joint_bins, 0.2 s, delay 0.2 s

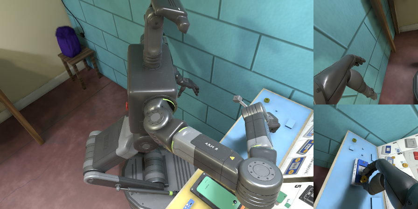R joints 117 52 -118 126 58 -51 64, 461 -144 845, -1 0 -100, 91 41 0, 12, tips 7 32 123, 25 60 126, 5 60 124, -10 40 59, -21 40 54. L joints 45 84 -110 131 -27 -51 110, 238 324 611, 0 0 -100, -100 0 0, 96, tips 15 12 123, 21 -106 124, 4 -106 125, -13 -107 122, -28 -104 102. Torso joints 196. Base. Camera 51 -672 1688, -1 66 -75, 99 -8 -9

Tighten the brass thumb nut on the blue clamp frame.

128 127 129 127 130 126 130 0 130 128 128 128 128 128 128 128 128 128 128 128 128 129 127 128 128 128 128 128 128 128 255 128 128 128 128 128 128 128 128 128 128 128 128 128 128 128 128 128 128 128
